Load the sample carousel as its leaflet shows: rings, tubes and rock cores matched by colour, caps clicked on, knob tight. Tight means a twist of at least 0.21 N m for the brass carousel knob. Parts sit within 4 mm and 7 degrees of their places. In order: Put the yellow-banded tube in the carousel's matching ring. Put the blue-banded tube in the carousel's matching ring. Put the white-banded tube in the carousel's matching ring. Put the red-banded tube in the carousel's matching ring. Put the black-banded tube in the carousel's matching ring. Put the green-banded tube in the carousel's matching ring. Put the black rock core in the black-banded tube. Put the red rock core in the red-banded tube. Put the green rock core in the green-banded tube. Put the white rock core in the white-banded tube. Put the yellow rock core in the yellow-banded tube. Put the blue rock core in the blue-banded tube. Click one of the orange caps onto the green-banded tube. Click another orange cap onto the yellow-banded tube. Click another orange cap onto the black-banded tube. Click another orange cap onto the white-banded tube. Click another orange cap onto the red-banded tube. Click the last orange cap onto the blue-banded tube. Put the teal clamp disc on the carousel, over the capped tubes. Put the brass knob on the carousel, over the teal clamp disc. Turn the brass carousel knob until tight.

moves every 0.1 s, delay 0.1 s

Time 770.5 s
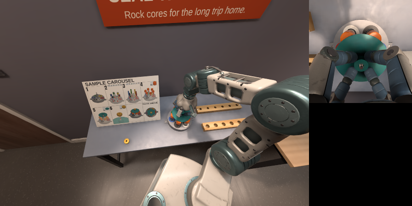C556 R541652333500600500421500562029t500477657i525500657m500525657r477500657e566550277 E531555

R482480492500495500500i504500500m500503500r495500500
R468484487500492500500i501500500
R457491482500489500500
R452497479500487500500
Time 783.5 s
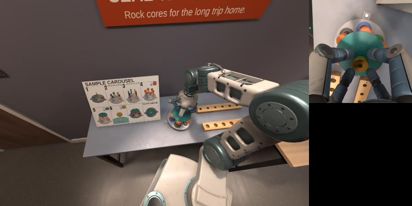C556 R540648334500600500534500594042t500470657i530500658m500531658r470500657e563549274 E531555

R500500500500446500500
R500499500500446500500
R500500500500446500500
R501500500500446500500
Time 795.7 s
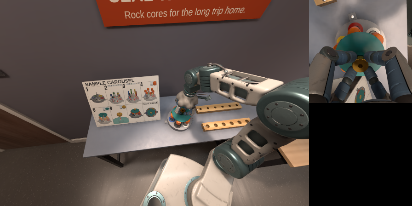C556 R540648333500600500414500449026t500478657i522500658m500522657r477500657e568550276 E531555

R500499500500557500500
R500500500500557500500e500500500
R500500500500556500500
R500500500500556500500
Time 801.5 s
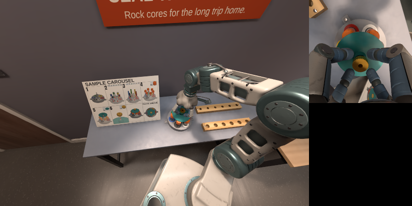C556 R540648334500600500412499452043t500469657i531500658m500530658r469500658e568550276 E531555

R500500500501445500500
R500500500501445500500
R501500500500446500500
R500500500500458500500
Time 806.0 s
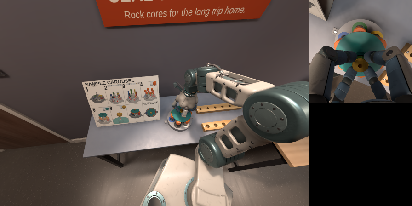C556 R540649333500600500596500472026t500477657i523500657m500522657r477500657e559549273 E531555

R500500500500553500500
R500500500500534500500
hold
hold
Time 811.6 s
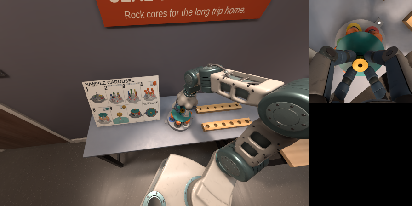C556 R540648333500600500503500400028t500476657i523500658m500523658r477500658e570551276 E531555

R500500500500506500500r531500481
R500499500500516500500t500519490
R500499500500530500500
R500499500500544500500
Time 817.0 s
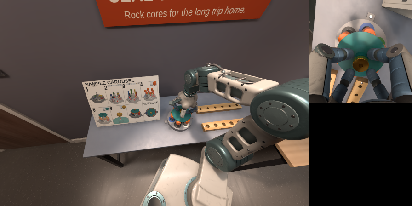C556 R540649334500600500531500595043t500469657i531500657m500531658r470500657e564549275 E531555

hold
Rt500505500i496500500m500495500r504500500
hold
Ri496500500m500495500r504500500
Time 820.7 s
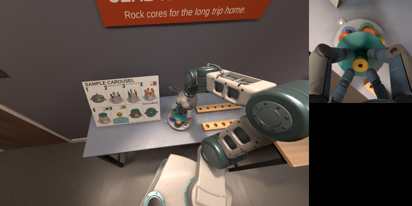C556 R540648333500600500598500520042t500469658i531500658m500531658r470500657e561549274 E531555

R503468495
R506460491
R509457486
R513458481
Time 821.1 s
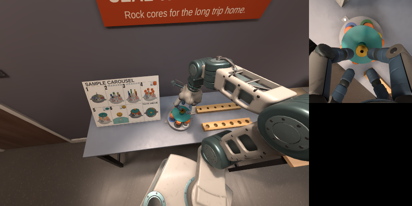C556 R542634331500600500598500520042t500469658i531500658m500531658r469500657e564549266 E531555

R515462478
R515469478
R512478482
R508485487
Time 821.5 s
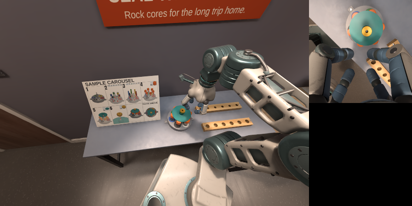C556 R548619322500600501598500521042t500469658i531500658m500531658r469500657e569552254 E531555

R505492493
hold
hold
hold
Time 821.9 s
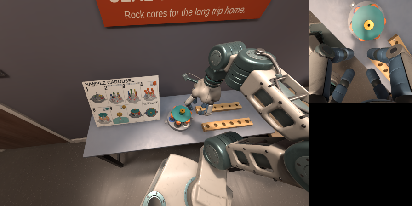C556 R550616319500600500598500520042t500469658i531500658m500531658r469500657e570553250 E531555

hold
hold
hold
hold
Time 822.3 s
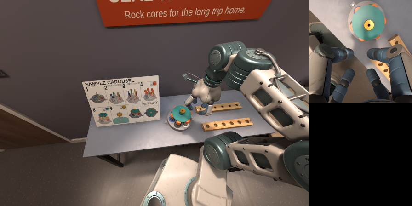C556 R550616319500600500598500520042t500469658i531500658m500531658r469500657e570553250 E531555

hold
hold
hold
hold
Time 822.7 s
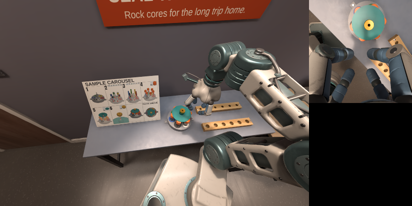C556 R550616319500600500598500520042t500469658i531500658m500531658r469500657e570553251 E531555

done
